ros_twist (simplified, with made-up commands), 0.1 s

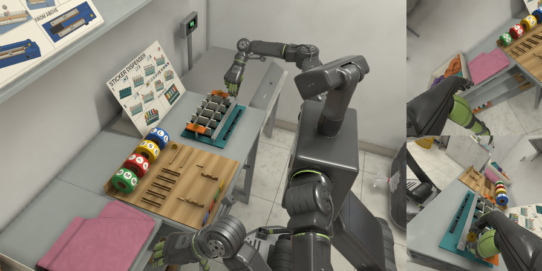R 399 -493 877, 0 1 -100, 21 98 1, 17, tips 15 31 124, 24 64 125, 6 61 125, -10 42 56, -22 41 51. L 310 438 1020, -1 0 -100, -100 0 1, 96, tips 15 12 123, 21 -106 124, 4 -106 125, -13 -107 122, -28 -104 102. Base. Camera 147 783 1792, 23 -70 -68, -95 -31 0

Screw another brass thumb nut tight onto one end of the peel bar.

right_twist: {linear: {x: -0.006, y: -0.019, z: -0.057}, angular: {x: -0.01, y: 0.00, z: 0.14}}
right_gripper: {position: 0.002}
right_thumb: {thumb_x: 0.000, thumb_y: 0.000, thumb_z: 0.000}
right_index: {index_x: 0.000, index_y: 0.000, index_z: 0.000}
right_middle: {middle_x: 0.000, middle_y: 0.000, middle_z: 0.000}
right_ring: {ring_x: 0.000, ring_y: 0.000, ring_z: 0.000}
right_little: {little_x: 0.000, little_y: 0.000, little_z: 0.000}
left_twist: {linear: {x: 0.000, y: 0.000, z: 0.000}, angular: {x: 0.00, y: 0.00, z: 0.00}}
left_gripper: {position: 0.096}
left_thumb: {thumb_x: 0.000, thumb_y: 0.000, thumb_z: 0.000}
left_index: {index_x: 0.000, index_y: 0.000, index_z: 0.000}
left_middle: {middle_x: 0.000, middle_y: 0.000, middle_z: 0.000}
left_ring: {ring_x: 0.000, ring_y: 0.000, ring_z: 0.000}
left_little: {little_x: 0.000, little_y: 0.000, little_z: 0.000}
cmd_vel: {linear: {x: 0.000, y: 0.000}, angular: {z: 0.00}}
